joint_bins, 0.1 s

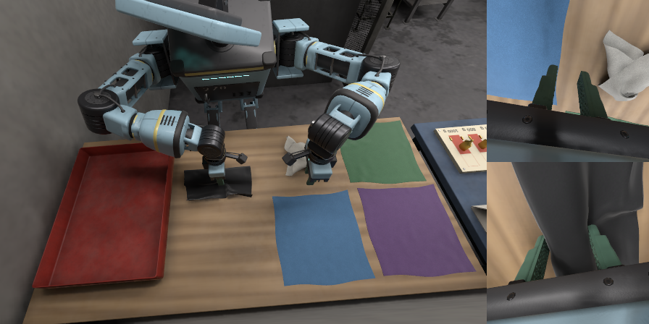R joints 138 20 -106 102 -77 77 -11, 477 -49 866, 0 0 -100, 100 -1 0, 51. L joints 139 40 -94 89 -78 97 -46, 564 230 969, 1 0 -100, -100 9 -1, 27. Torso joints 324. Base. Camera 862 28 1597, -51 1 -86, 8 100 -4

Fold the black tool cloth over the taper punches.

128 128 128 128 129 129 128 103 128 128 128 128 128 128 128 63 128 128 128 128
